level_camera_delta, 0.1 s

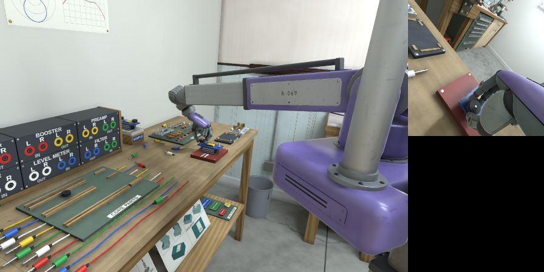R 10 402 1133, 0 100 1, 99 0 -14, 18, tips 14 32 122, 24 65 122, 5 65 122, -8 28 64, -17 31 56. Base. Camera 466, 2 32 95, 100 -5 0

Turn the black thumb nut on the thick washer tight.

R501498500499513499501t501500500i500501500m500501500r500500499l500500500 B500500500
